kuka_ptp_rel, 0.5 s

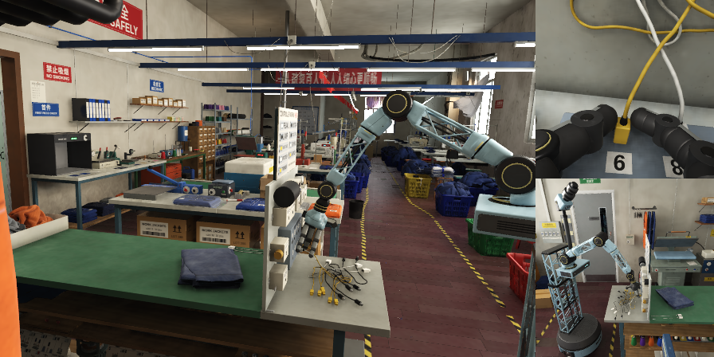R joints 2 57 11 94 -13 13 -98, 841 103 132, 29 12 -95, -38 92 0, 12, tips 0 -19 176, 30 116 164, 0 16 178, -30 118 163. Torso joints 709. Base. Camera 140 1655 702, 50 -85 -15, -86 -51 3

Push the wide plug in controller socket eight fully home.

GRIP(15.9)
SET_thumb({thumb_x 0.0, thumb_y 1.0, thumb_z 0.0})
SET_index({index_x 0.0, index_y 3.6, index_z -2.9})
SET_middle({middle_x 0.0, middle_y -0.2, middle_z -0.5})
SET_ring({ring_x 0.0, ring_y 3.3, ring_z -2.8})
